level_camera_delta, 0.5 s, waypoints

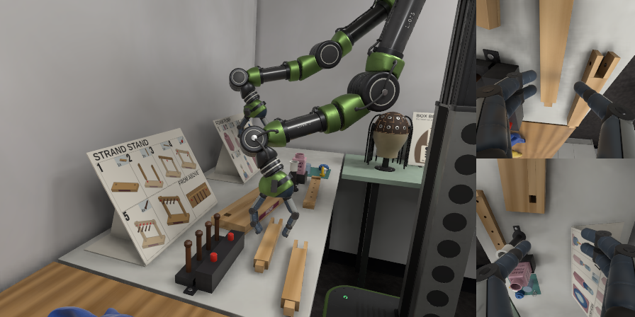R 69 230 1181, 0 100 0, -93 0 36, 70, tips 0 -44 145, 12 43 147, -12 43 147. L 99 380 729, -6 97 -22, 96 0 -27, 52, tips 0 35 146, 12 -34 147, -12 -34 147. Base. Camera 442, 1 25 97, 100 -3 0

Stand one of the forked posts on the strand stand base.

R500500499500500500501t500500500i500500500m500500500 L504532544501501500498t500499500i500501500m500501500 B500500500
